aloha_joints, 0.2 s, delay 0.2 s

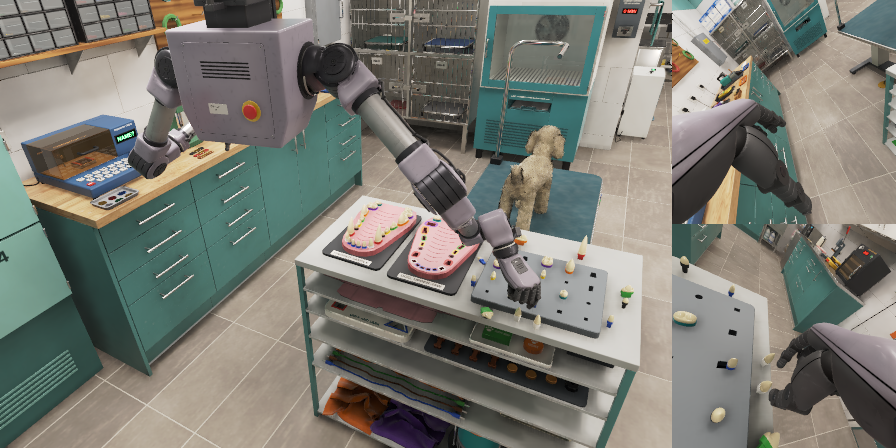R joints -37 47 79 19 -69 136, 93 -689 76, 0 0 -100, -60 -80 0, 19, tips 15 23 124, 23 70 126, 5 43 74, -11 40 66, -27 38 59. L joints -6 35 124 25 -76 19, 445 380 298, 0 0 -100, -100 0 0, 96, tips 15 12 123, 26 -105 124, 5 -106 125, -16 -106 122, -40 -102 103. Torso joints 702. Base. Camera -958 -610 922, 79 33 -52, 36 -93 -5
[-0.112, 0.610, 2.161, 0.443, -1.329, 0.335, 1.00, 0.015, 0.012, 0.123, 0.026, -0.105, 0.124, 0.005, -0.106, 0.125, -0.016, -0.106, 0.122, -0.040, -0.102, 0.103, -0.639, 0.829, 1.380, 0.334, -1.200, 2.365, 0.19, 0.015, 0.023, 0.124, 0.023, 0.070, 0.126, 0.005, 0.043, 0.074, -0.011, 0.040, 0.066, -0.027, 0.038, 0.059, 0.702, 0.000, 0.000, 0.000]

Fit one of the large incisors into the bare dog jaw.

[-0.112, 0.611, 2.161, 0.444, -1.328, 0.335, 1.00, 0.015, 0.012, 0.123, 0.026, -0.105, 0.124, 0.005, -0.106, 0.125, -0.016, -0.106, 0.122, -0.040, -0.102, 0.103, -0.594, 0.803, 1.337, 0.329, -1.215, 2.358, 0.19, 0.015, 0.023, 0.124, 0.023, 0.070, 0.126, 0.005, 0.043, 0.075, -0.012, 0.040, 0.065, -0.027, 0.038, 0.059, 0.702, 0.000, 0.000, 0.000]
